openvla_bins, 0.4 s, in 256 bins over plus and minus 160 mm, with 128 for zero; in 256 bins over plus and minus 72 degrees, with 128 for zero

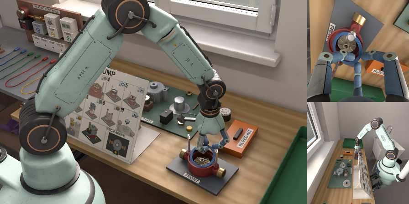R 183 151 1226, 7 80 60, 65 -49 58, 18, tips 0 -16 133, 15 8 133, -15 8 133. Base. Camera 936, -7 -80 -59

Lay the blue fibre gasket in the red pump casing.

126 106 112 128 128 128 29 128 128 128 127 129 128 129 129 128 128 128 128
